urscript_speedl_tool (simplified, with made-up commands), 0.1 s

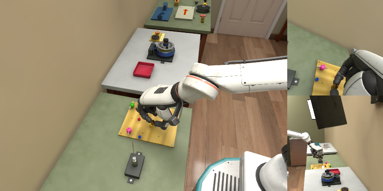R 29 560 418, 1 100 1, -80 0 60, 1, tips 24 49 154, 26 81 156, 9 63 93, -14 59 83, -31 58 75. Camera 1373, -1 70 71, 100 1 0

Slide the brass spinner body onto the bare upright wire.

speedl(in_tool([0.194, -0.012, -0.138, 0.00, 0.00, -0.69]), a=5)
rq_move(255)
set_thumb([0.000, 0.000, 0.000])
set_index([-0.006, -0.011, 0.002])
set_middle([0.000, 0.000, 0.000])
set_ring([0.000, 0.000, 0.000])
set_little([0.000, 0.000, 0.000])
